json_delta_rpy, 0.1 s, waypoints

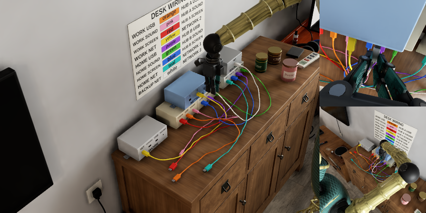R 707 -15 123, -1 0 -100, 0 -100 0, 14. Camera -136 1241 1211, 54 -57 -62, -76 -65 -6

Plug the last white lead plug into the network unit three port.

{"arm": {"position": {"x": 11.3, "y": 0.0, "z": -1.2}, "rotation": {"roll": 0.2, "pitch": 0.6, "yaw": 1.0}, "grip": 0.00}}
